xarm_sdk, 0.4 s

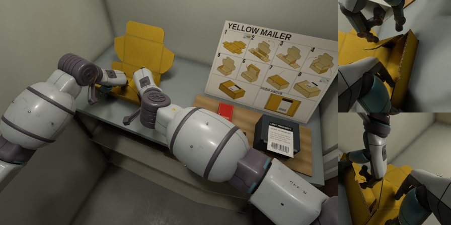R 830 -12 944, 59 3 -81, 72 44 54, 35, tips 21 19 154, 21 96 155, 8 54 93. L 842 150 887, 27 37 -89, -67 74 10, 41, tips 21 -14 153, 22 -97 154, 8 -54 93. Base. Camera 337 -177 1463, 58 9 -81, 14 -99 -1
right.set_servo_cartesian([830.0, -12.1, 944.5, 146.5, 13.7, 112.8])
right.set_gripper_position(252)
right.move_thumb(21.4, 19.4, 153.5)
right.move_index(21.1, 96.3, 154.8)
right.move_middle(8.4, 53.9, 93.0)
left.set_servo_cartesian([841.8, 150.3, 886.8, 173.6, 26.5, -140.9])
left.set_gripper_position(295)
left.move_thumb(21.2, -13.7, 153.4)
left.move_index(21.7, -96.5, 154.4)
left.move_middle(8.4, -54.3, 92.9)
base.move(0.0, 0.0, 0.0)

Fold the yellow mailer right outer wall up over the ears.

right.set_servo_cartesian([921.6, -46.9, 940.5, 146.8, 13.5, 115.6])
right.set_gripper_position(248)
right.move_thumb(21.5, 19.6, 153.5)
right.move_index(21.3, 95.5, 154.8)
right.move_middle(8.3, 53.9, 93.1)
left.set_servo_cartesian([926.4, 114.6, 876.5, 172.2, 26.0, -138.7])
left.set_gripper_position(322)
left.move_thumb(21.2, -16.7, 152.4)
left.move_index(23.7, -111.5, 154.9)
left.move_middle(8.1, -54.3, 93.2)
base.move(0.0, -0.1, 0.0)
